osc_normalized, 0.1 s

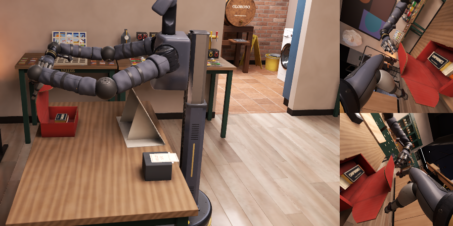R 701 -51 247, 31 45 -84, -22 89 39, 96, tips 15 -12 123, 24 104 125, 6 106 125, -10 40 66, -21 39 59. L 684 160 244, 37 -39 -84, 8 92 -39, 96, tips 15 11 123, 24 -106 124, 7 -105 126, -10 -40 66, -22 -39 60. Base. Camera 197 1906 790, -9 -93 -35, -100 7 5

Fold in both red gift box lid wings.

[-0.004, 0.003, -0.054, 0.001, 0.001, -0.010, -1.00, 0.000, 0.000, 0.000, 0.000, 0.000, 0.000, 0.000, 0.000, 0.000, 0.000, 0.000, 0.000, 0.000, 0.000, 0.000, -0.001, -0.001, -0.053, 0.000, 0.000, 0.000, -1.00, 0.000, 0.000, 0.000, 0.000, 0.000, 0.000, 0.000, 0.000, 0.000, 0.000, 0.000, 0.000, 0.000, 0.000, 0.000, 0.000, 0.000, 0.000]
